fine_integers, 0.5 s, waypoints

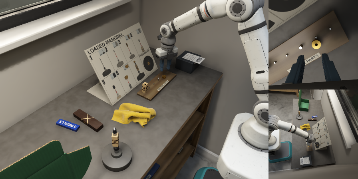R 585 -151 91, 1 1 -100, -52 -85 -1, 33. Camera 190 775 752, 42 -65 -63, -84 -54 0
58516,-15145,9096,-30145,8471,-48,3259

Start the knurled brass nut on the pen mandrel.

58801,-16427,8875,-30233,8697,-50,3259
